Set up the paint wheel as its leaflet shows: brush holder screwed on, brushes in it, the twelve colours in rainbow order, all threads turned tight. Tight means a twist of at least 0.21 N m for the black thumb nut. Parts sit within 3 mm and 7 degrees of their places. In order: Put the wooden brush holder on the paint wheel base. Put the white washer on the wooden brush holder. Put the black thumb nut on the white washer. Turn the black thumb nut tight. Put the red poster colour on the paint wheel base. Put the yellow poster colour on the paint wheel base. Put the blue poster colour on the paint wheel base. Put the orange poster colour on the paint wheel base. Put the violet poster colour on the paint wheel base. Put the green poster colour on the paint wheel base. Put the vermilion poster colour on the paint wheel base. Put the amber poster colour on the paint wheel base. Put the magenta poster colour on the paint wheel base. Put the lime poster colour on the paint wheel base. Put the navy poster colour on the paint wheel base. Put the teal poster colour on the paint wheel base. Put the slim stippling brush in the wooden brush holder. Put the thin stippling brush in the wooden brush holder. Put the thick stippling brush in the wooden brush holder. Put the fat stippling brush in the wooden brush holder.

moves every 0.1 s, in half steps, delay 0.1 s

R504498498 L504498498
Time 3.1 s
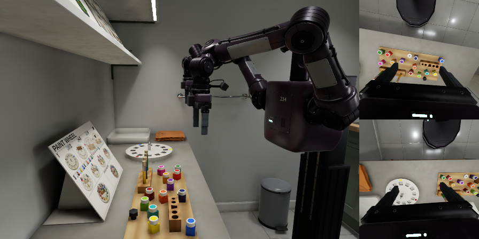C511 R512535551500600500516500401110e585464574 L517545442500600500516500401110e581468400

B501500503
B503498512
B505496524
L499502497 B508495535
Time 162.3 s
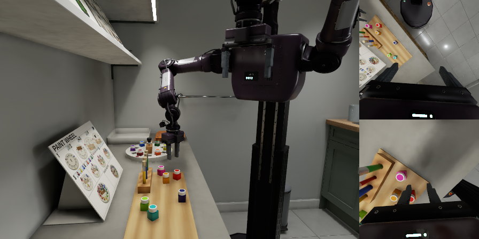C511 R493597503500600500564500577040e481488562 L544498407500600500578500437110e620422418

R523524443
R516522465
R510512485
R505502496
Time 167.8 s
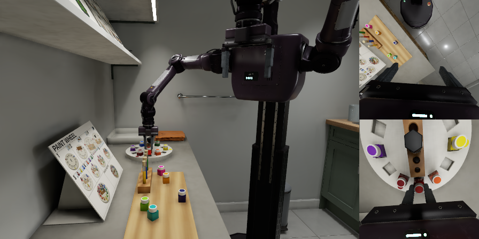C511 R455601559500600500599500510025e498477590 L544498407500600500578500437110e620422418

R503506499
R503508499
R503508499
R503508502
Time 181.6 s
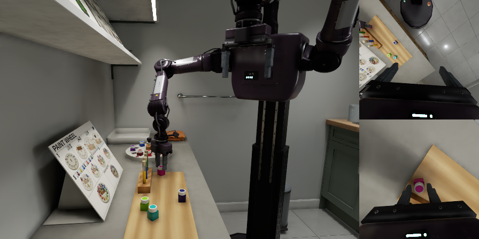C511 R478607502499600500568500427040e479487558 L544498407500600500578500437110e620422418

hold
hold
R502498501500500500460
hold
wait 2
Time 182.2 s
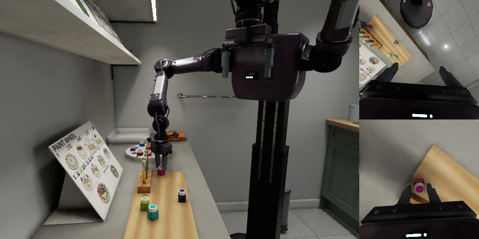C511 R478607503500600500568500427036e479487558 L544498407500600500578500437110e620422418

hold
hold
R502484501
R499460504
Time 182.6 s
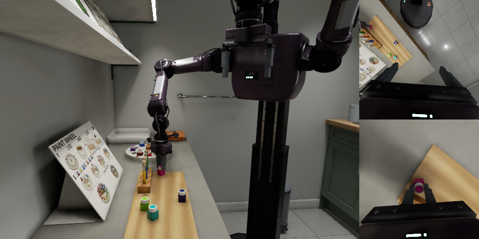C511 R477606503500600500568500427025e480486559 L544498407500600500578500437110e620422418

R490436519
R476422544500502500500
R460428564
R447450583501504498500
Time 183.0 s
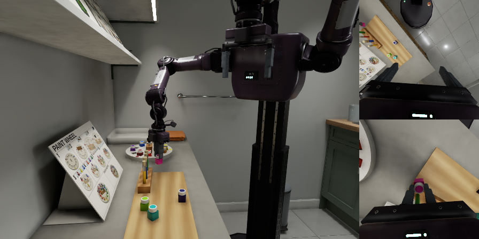C511 R472591511499600500567500426025e485481573 L544498407500600500578500437110e620422418

R439472592501506498500
R434486596500506500500e535498549
R434494596500506500500e532500538
R436494597500506500500e526500527
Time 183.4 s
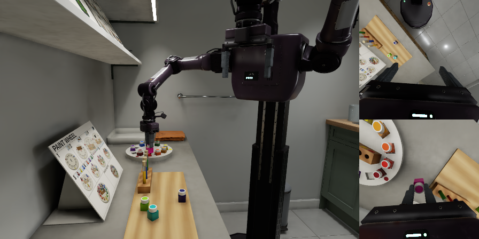C511 R457587532501600499564499423025e493480585 L544499407500600500578500437110e620423418

R436494597502506501500e519498518
R436496597e511500509
R436502597502504501500
R438512593501506503500
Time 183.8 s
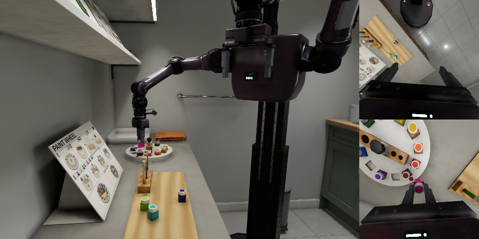C511 R442587554501600500561499421025e496479588 L544498407500600500578500437110e620423418

R447528580501506503500
R459546562500504500500
R473550540
R488544518
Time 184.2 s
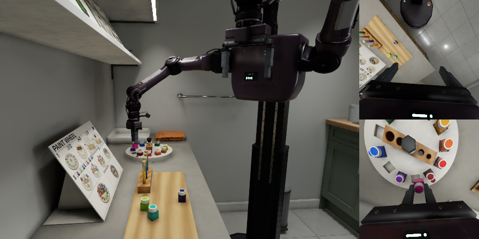C511 R432596568501600499559499419025e491481582 L544498407500600500578500437110e620423418

R498530506501500503500
hold
hold
hold
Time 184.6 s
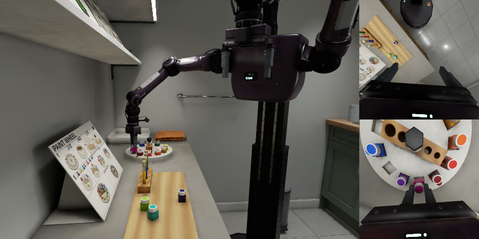C511 R432601569500600500559500419025e489482580 L544498407500600500578500437110e620422418

R503498499
R503500499
R506502499
R506504499500498500500
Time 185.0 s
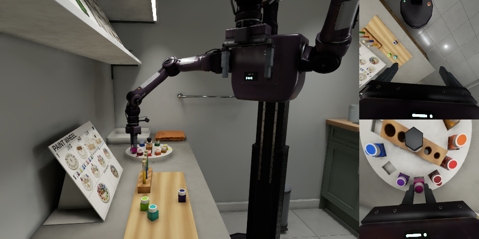C511 R432601569500600500559500419025e489482579 L544498407500600500578500437110e620423418

R504506501
R504508501
R504510501
R504508501
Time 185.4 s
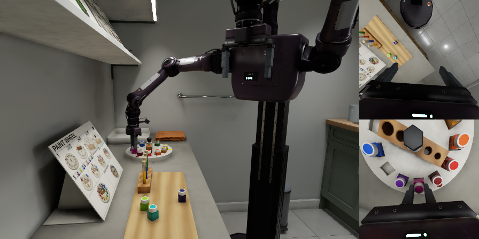C511 R432604569500600500559500420025e488483578 L544498407500600500578500437110e620423418

R503508499
R503508499
R503508499
hold
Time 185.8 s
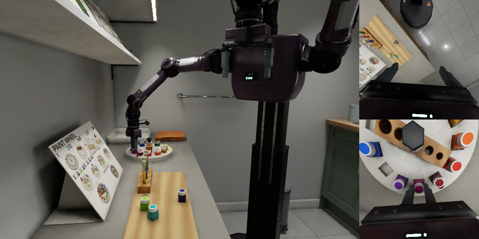C511 R432606569500600500559500420025e487483577 L544498407500600500578500437110e620422418

R503496499
hold
hold
hold
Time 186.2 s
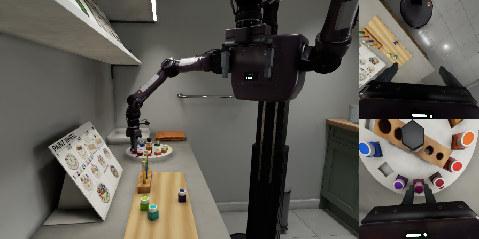C511 R432606569500600500560500420025e487483577 L544498407500600500578500437110e620423418

hold
hold
R503498499500500500515
hold
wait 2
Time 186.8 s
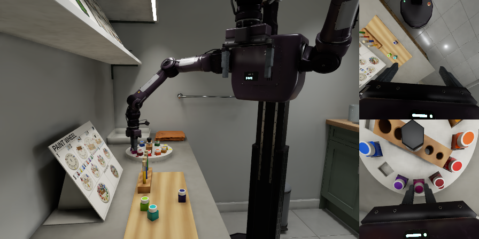C511 R432606569500600500559500420025e487483576 L544498407500600500578500437110e620423418

hold
hold
R504492501
R504468501
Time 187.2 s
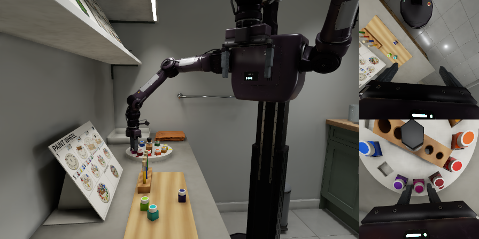C511 R432605569500600500560500420040e487483577 L544498407500600500578500437110e620423418

R506446492
R513446451
R519458407
R521472385500494500500
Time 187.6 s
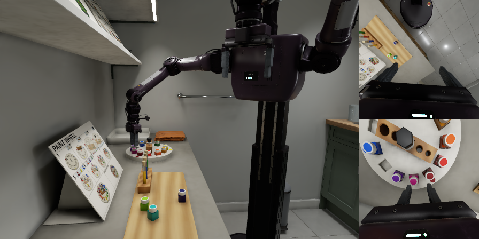C511 R434595558500600500559500420040e490481581 L545498407500600500578500437110e620423418

R523484378500488500500
R521490377500484500500
R520490379500478500500
R519490381500476500500
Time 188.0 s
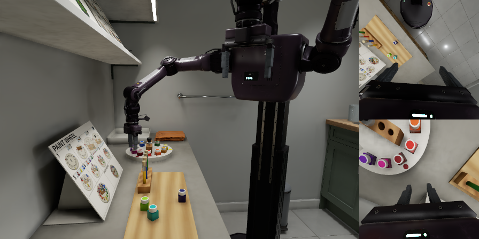C511 R438593531500600500569500428040e485482573 L544499407500600500578500437110e620423418

R517488380500476500500e464504424
R516488378500476500500e467502416
R512488376500474500500e471502406
R511490378500476500500
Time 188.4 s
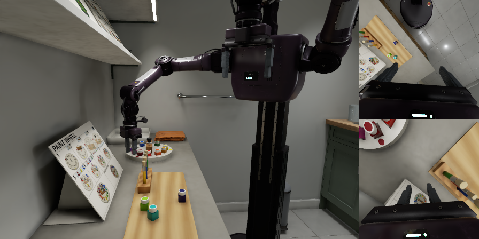C511 R441591504500600500582500442040e478482556 L544498407500600500578500437110e620423418

R512490376500476500500
R513490379500476500500
R513490379500476500500
R519494381499474502500
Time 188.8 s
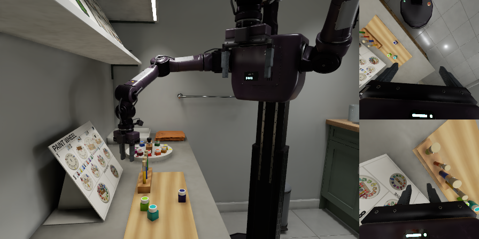C511 R442589476500600500591500458040e476484533 L544498407500600500578500437110e620422418

R526500381499474502500
R536506385500476500500
R545514388500476500500e542518382
R557524396499478502500
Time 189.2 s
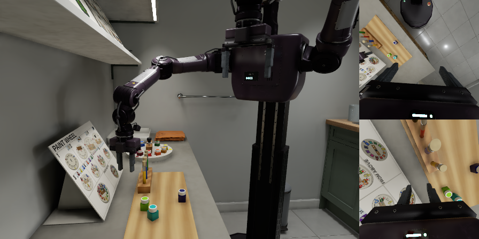C511 R450591450501600500597499477040e482487509 L544498407500600500578500437110e620422418

R567530406499478502500
R571534429499480502500
R569532447499482502500
R557528465499488502500
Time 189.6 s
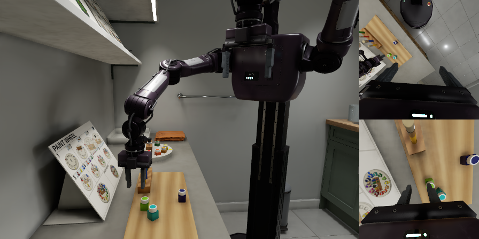C511 R464599433500600500600500492040e492493493 L545498406500600500578500437110e620422418

R539522480500494500500
R522510493
R509500501500498500500
hold
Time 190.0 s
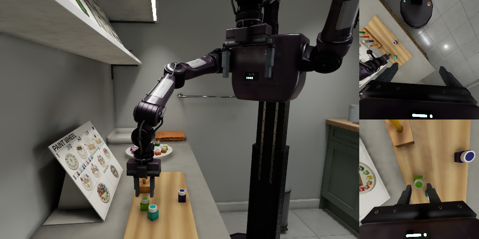C511 R469602429500600500600500495040e495496490 L545498407500600500578500437110e620422418

R502498504
hold
hold
R503508507497502501500
R502520508
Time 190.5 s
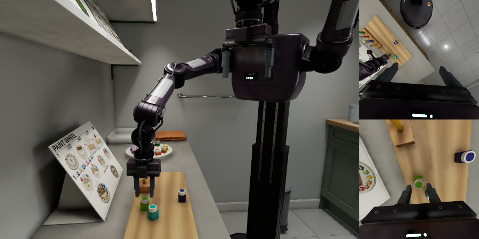C511 R469603430500600499600500495040e494496491 L545498407500600500578500437110e620422418

R501524506
R502518504
R505510503
hold
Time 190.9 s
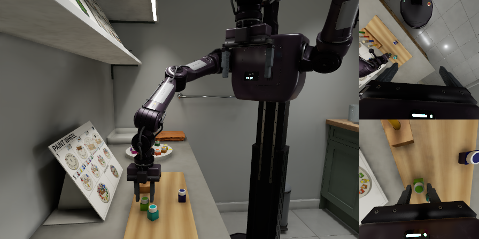C511 R469607430500600499600500495040e496499490 L544498407500600500578500437110e620422418

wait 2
R502496504
hold
R503496507
hold
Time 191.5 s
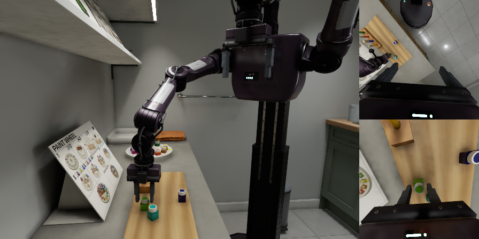C511 R469607430500600499600500495040e496499490 L544498407500600500578500437110e620422418

hold
hold
R502498504500500500460
hold
hold
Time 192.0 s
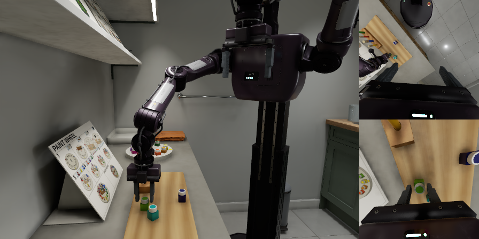C511 R469607430500600499600500495040e496499490 L544498407500600500578500437110e620422418

R505496503
hold
hold
R508488513
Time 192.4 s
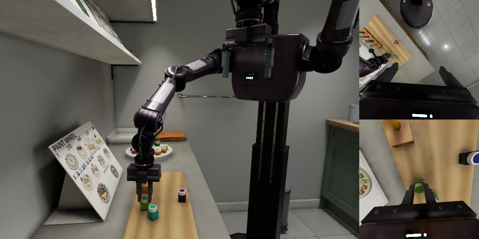C511 R469607430500600499600500495025e496499490 L544498407500600500578500437110e620422418

R519468529502498501500
R529452550503496499500
R536442576501492498500
R533442594500488500500
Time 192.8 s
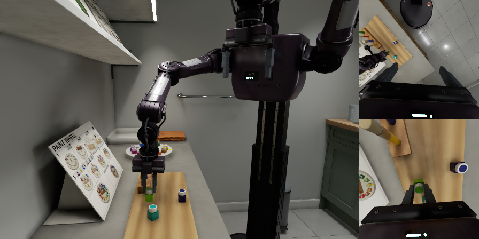C511 R474598441500600500600500498025e484491505 L544499406500600500578500437110e620422418

R529452608500488500500
R526464616501486498500
R521474620501486498500
R516484621501486498500
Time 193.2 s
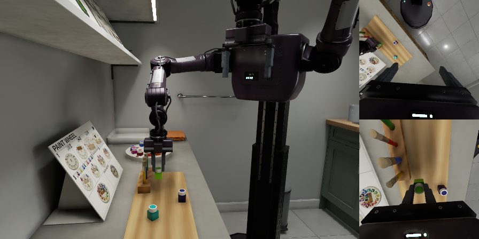C511 R479590465499600499600501508025e476485531 L544498407500600500578500437110e620422418

R512492623501486498500
R509496624501486498500
R507498623500486500500
R506498621502486501500
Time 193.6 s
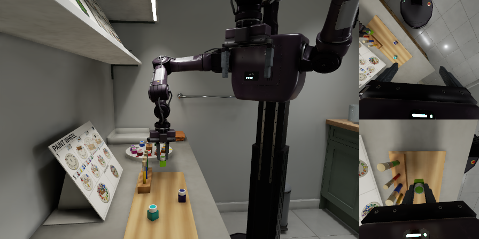C511 R481589493500600499598500519025e479483558 L544498407500600500578500437110e620422418

R506500621502486501500
R503500622500486500500
R500500623500486500500
R499498621500486500500e576488596
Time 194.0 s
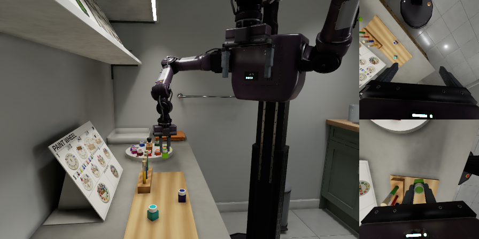C511 R481589520500600499595500530025e491480583 L544498407500600500578500437110e620422418

R499498621500486500500e583490589
R497498620500486500500e586488576
R494498621502484501500e580484560
R491496621502484501500e574480547
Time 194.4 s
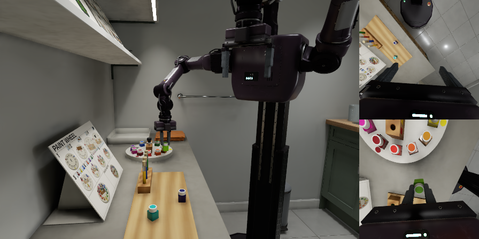C511 R480589547500600499591500540025e511477600 L544498407500600500578500437110e620422418

R490496620500486500500e571480538
R487496621500486500500e559478527
R485494620502486501500e544476517
R487498621502486501500e536480512
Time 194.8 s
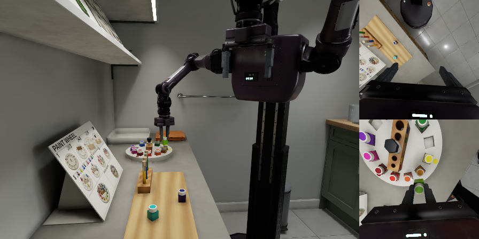C511 R477588574500600500587500550025e525472607 L544498407500600500578500437110e620422418

R485504620500486500500
R487516607500488500500
R492538581502490501500
R495550552
